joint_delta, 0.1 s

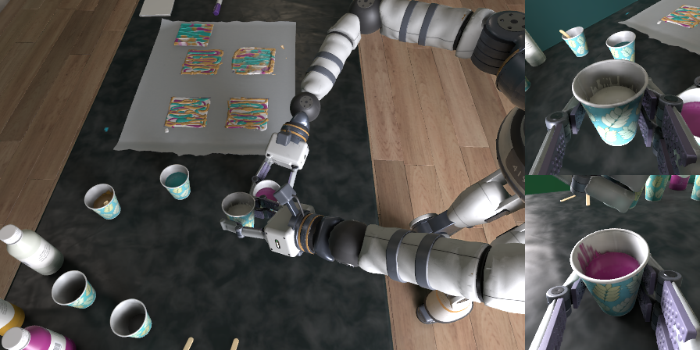R joints 111 53 74 96 -18 -5 101, 582 -114 771, 59 72 -36, 77 -64 0, 49. L joints 141 9 42 80 -29 8 142, 648 -56 846, 65 -63 -43, -76 -60 -25, 50. Torso joints 352. Camera 662 281 1466, -11 -55 -83, -97 25 -4

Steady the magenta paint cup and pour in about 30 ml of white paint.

R501501499501500501501498 L575476450546520458494498
